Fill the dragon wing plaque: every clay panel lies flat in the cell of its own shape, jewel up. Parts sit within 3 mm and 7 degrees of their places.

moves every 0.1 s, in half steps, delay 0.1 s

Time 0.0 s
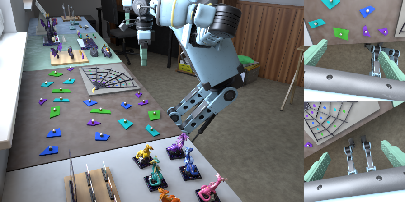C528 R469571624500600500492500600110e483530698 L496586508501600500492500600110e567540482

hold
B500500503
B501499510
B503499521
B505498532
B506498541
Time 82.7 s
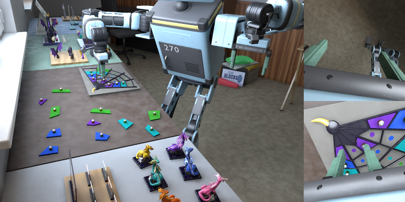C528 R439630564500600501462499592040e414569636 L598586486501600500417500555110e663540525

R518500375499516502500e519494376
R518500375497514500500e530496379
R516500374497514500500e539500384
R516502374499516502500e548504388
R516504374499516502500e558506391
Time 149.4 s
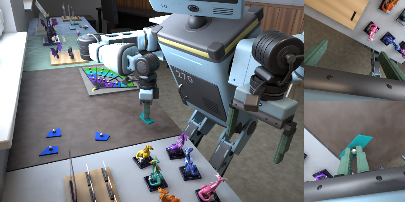C528 R494630470500600500507500600011e437576521 L560586365500600500440500580110e635540380

R396498577500502500500
R396500587
R401500593e504490659
R408500601e522490663
R415500608500502500500e542492663
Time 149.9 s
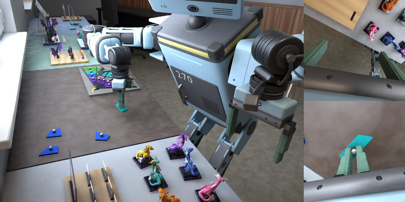C528 R467630494500600500508500600011e436574565 L560586365500600500440500580110e635540380

R427500615e559492656
R438500621e575490648
R451500626
R463500630500502500500
R478500634
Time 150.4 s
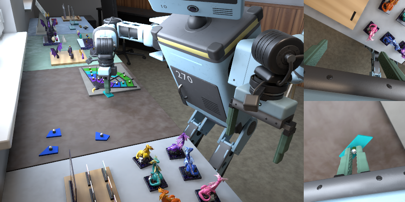C528 R451630529500600499509501600011e459572606 L560586365500600500440500580110e635540380

R488500637
R501500637502502501500e645492583
R512500635e651494565
R522502635e658494550
R529504630500502500500e653492531
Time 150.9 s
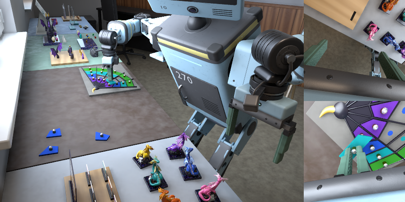C528 R453630567500600500510500599011e500570627 L560586365500600500440500580110e635540380

R531508612e632492515
R529512590e599494503
R521510561e564496499
R514510538e541498499
R505512519
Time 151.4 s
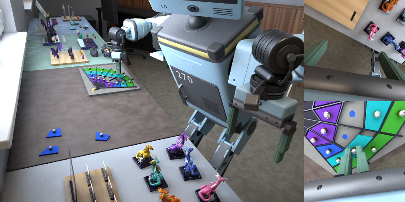C528 R460633589500600499511500599011e525569629 L560586365500600500440500580110e635540380

R501510506
R498506499
hold
hold
hold
R503510502
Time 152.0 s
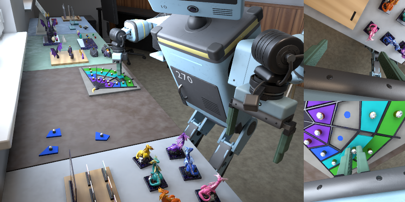C528 R460634589501600500511500599011e525569629 L560586365500600500440500580110e635540380

R505520506
R504520505
R500518503
R500514500
R500508500
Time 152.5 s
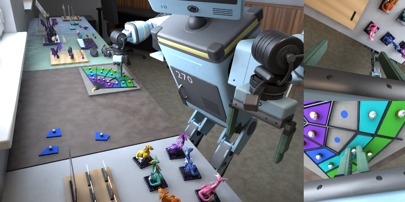C528 R460639590501600500511500599011e525569629 L560586365500600500440500580110e635540380

R500504500
hold
hold
R500500500
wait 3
R500500500500500500511
hold
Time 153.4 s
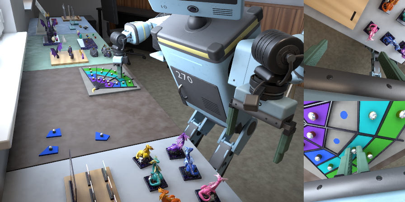C528 R460639590500600500511500599011e525569629 L560586365500600500440500580110e635540380

hold
hold
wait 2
R500478500
R500458497
R497458488
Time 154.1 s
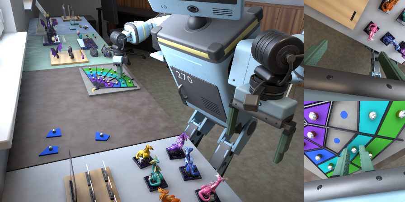C528 R460636590500600500511500599022e525567629 L560586365501600500440500580110e635540380

R492468474500500500518e479502501
R482482451e452508504
R474494425e420508502
R468500400500498500500e385508495
R468500384e364506484
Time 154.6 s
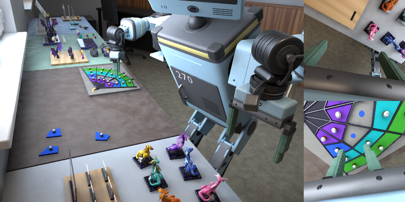C528 R456630577500600500511500599040e508569629 L560586365501600500440500580110e635540380

R471500377500498500500e350510463
R473500374500496500500e349514447
R476498373
R482500373500498500500
R488500370
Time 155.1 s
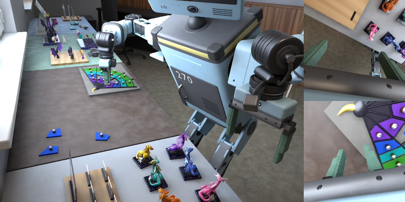C528 R448630542500600500508500600040e467572612 L560586365501600500440500580110e635540380

R491500370500498500500
R496500371500496500500e398506379
R501500370
R506500371
R513502371498498499500
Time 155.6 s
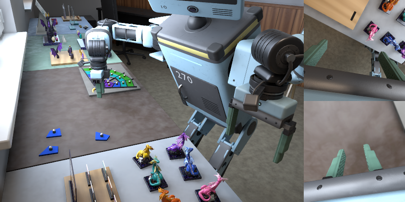C528 R446630506500600501506499600040e440574579 L560586365501600500440500580110e635540380

R517500369499496502500
R520500372499496502500e472502365
R523502374e485500368
R528504378499498502500e496500374
R529508393
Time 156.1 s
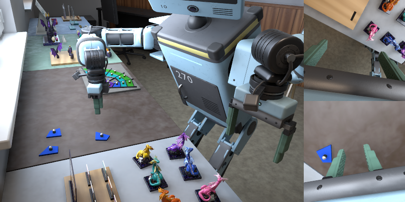C528 R452631470500600500504500600040e434575541 L560586365501600500440500580110e635540380

R524510413499498502500
R518512441
R511510466498498499500
R504506485
hold
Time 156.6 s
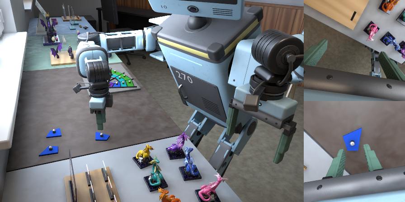C528 R457633452500600500503500600040e436577526 L560586365501600500440500580110e635540380

hold
hold
R500518500
R500536500
R500540500
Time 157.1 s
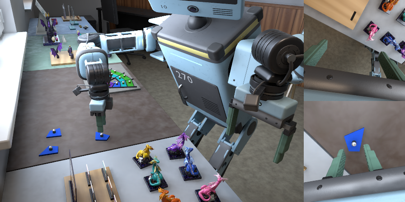C528 R457637452500600500503500600040e436579526 L560586365500600500440500580110e635540380

R500532500
R500522500
R500510500499500502468
R500504500
hold
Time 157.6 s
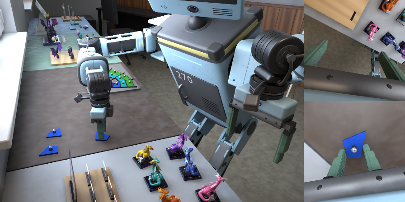C528 R457642452500600500503500600023e437582526 L560586365500600500440500580110e635540380

R499502502
hold
hold
R500500500500500500496
R500500500500500500504
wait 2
R500478500
R500454503
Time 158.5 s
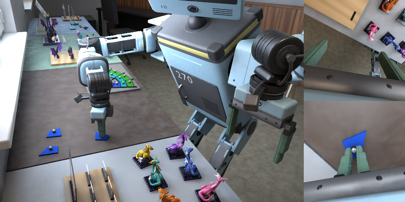C528 R457642452500600500503500600011e436581526 L560586365501600500440500580110e635540380

R496446512500502500500
R492450527501504498500
R487466553501508498500
R482486579500512500500
R480496605500516500500e493490605
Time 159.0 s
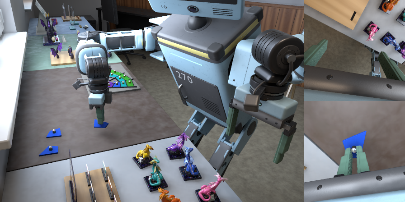C528 R455630461500600500507500600011e434576538 L560586365500600500440500580110e635540380

R479498623501518498500
R479500630501520498500
R481500634501520498500
R485500635501520498500
R489500633500520500500
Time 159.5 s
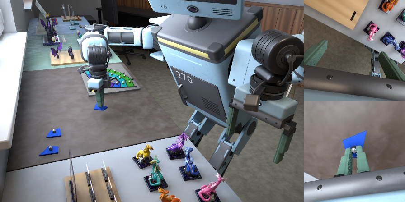C528 R449630495500600499525501597011e439575576 L560586365500600500440500580110e635540380

R494500634502520501500
R496500633503520500500
R499500633501520498500
R501500634500520500500
R506500633500520500500e633486602
